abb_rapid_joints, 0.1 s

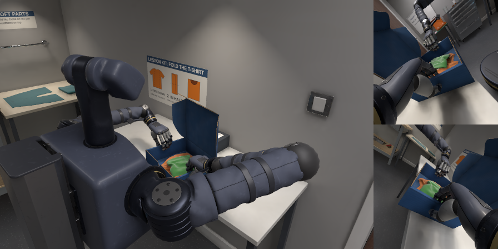R joints 103 31 -129 115 -17 -8 109, 453 35 885, 11 35 -93, 29 88 37, 22, tips 15 28 124, 21 66 125, 4 66 125, -12 66 121, -28 68 109. L joints 56 56 -56 71 -50 86 90, 515 290 885, -4 -37 -93, 9 92 -37, 19, tips 15 -31 123, 21 -66 125, 4 -65 125, -12 -66 122, -27 -68 109. Torso joints 647. Base. Camera -213 -516 1549, 67 59 -44, 67 -75 1
T_ROB_R: MoveAbsJ [102.8,31.2,-128.8,115.2,-17.1,-8.1,108.5], vmax, fine, tool0;
T_ROB_R: g_MoveTo 22.3;
T_ROB_R: Set_thumb [15.3,28.3,124.5];
T_ROB_R: Set_index [21.2,65.7,125.1];
T_ROB_R: Set_middle [4.0,65.6,125.4];
T_ROB_R: Set_ring [-12.2,66.1,121.3];
T_ROB_R: Set_little [-27.5,68.2,109.1];
T_ROB_L: MoveAbsJ [55.6,56.2,-56.3,71.0,-49.6,85.7,90.2], vmax, fine, tool0;
T_ROB_L: g_MoveTo 19.3;
T_ROB_L: Set_thumb [15.3,-31.5,123.4];
T_ROB_L: Set_index [21.0,-66.4,124.9];
T_ROB_L: Set_middle [3.7,-65.2,125.2];
T_ROB_L: Set_ring [-12.3,-66.3,121.8];
T_ROB_L: Set_little [-27.2,-68.4,109.0];
Set_torso [647.1];
Set_base [0.0,0.0,0.0];

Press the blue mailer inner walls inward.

T_ROB_R: g_MoveTo 17.4;
T_ROB_R: Set_thumb [15.3,32.3,124.5];
T_ROB_R: Set_index [21.2,61.7,125.1];
T_ROB_R: Set_middle [4.1,61.7,125.4];
T_ROB_R: Set_ring [-12.2,63.1,121.3];
T_ROB_R: Set_little [-27.5,64.2,109.1];
T_ROB_L: g_MoveTo 10.9;
T_ROB_L: Set_thumb [15.3,-35.5,122.4];
T_ROB_L: Set_index [21.0,-63.4,123.9];
T_ROB_L: Set_middle [3.7,-63.6,124.3];
T_ROB_L: Set_ring [-12.3,-62.3,121.8];
T_ROB_L: Set_little [-28.2,-68.4,109.0];
